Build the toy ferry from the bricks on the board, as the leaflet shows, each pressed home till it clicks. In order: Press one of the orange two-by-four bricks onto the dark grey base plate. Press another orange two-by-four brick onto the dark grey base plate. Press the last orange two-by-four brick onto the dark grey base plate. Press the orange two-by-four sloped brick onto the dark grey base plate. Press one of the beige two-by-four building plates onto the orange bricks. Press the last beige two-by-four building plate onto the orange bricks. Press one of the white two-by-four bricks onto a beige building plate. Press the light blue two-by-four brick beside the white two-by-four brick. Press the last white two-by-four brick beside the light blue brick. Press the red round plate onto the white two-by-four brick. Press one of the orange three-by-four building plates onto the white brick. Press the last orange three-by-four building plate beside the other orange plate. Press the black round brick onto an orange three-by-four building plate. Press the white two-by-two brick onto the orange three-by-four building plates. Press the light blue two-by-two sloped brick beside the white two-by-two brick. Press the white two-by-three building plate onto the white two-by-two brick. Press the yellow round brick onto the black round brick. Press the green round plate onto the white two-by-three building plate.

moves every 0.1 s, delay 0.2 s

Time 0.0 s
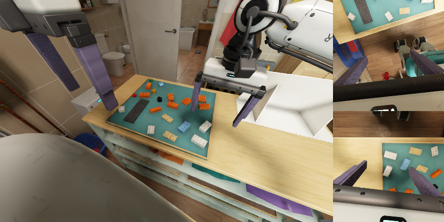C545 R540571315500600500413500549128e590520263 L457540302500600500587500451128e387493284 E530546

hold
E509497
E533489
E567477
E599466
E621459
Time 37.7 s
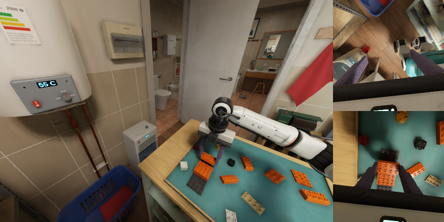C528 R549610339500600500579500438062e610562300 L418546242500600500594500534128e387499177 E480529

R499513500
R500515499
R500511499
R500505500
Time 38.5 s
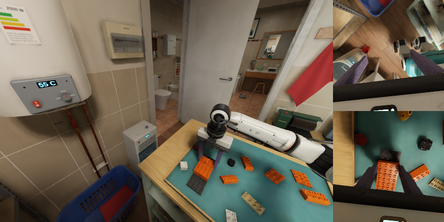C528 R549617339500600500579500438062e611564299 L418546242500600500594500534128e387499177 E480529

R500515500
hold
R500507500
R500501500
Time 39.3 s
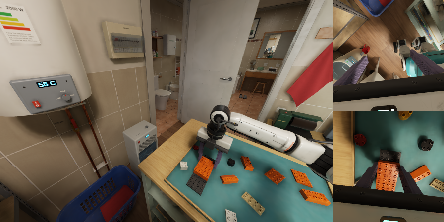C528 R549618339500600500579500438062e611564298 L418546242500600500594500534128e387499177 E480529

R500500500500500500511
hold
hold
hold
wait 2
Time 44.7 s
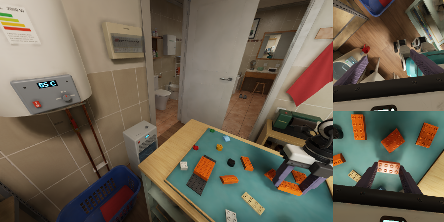C528 R606610310501600500593499462062e632516246 L418546242500600500594500534128e387499177 E480529

R443497509500507501500e503532542
R444498509500507501500
R444499509500506501500
R443501508500506500500
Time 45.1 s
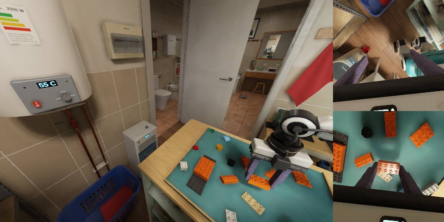C528 R581608313500600500588500453062e633530265 L418546242500600500594500534128e387499177 E480529

R443502509500507500500
R443502509500507500500
R443503508500506500500e454540551
R448505508500505500500e458518542
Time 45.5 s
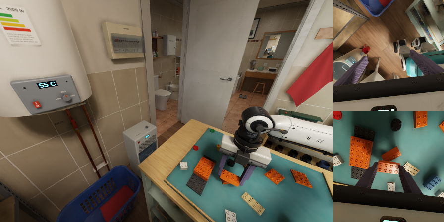C528 R556609317500600500583500445062e621557290 L418546242500600500594500534128e386500177 E480529

R457506507500504501500e468505530
R472505504500503501500e480499518
R488502501e493498507
hold
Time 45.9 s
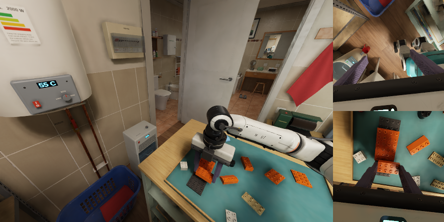C528 R535610320501600499579499439062e605561304 L418546242500600500594500534128e387499177 E480529

hold
hold
R501505500
R501509500
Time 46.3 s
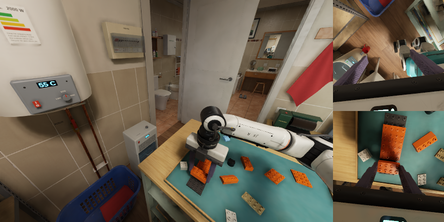C528 R534611320500600500579500438062e605561304 L418546242500600500594500534128e387499177 E480529

R501514501
R501516501
R501511501
R500505500
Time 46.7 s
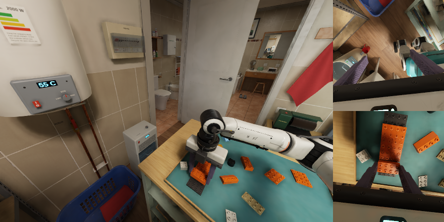C528 R534615320500600499579499438062e606562303 L418546242500600500594500534128e387499177 E480529

R500504500
R500506500
R500510500
R500513500500500500500
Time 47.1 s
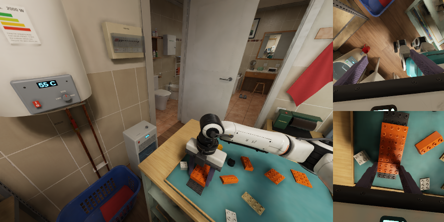C528 R534617321500600500579500438062e606563303 L418546242500600500594500534128e387499177 E480529

R500514500
hold
R500507500
R500502500
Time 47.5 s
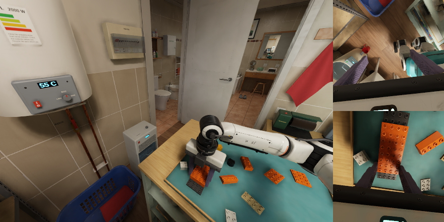C528 R534618321500600500579500438062e606563303 L418546242500600500594500534128e387500177 E480529

R500500500
hold
hold
hold
R500500499500500500511
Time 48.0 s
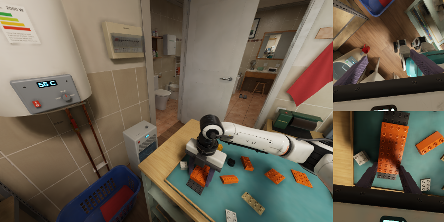C528 R534618321500600500579500438062e606563303 L418546242500600500594500534128e387499177 E480529

hold
hold
hold
hold
hold
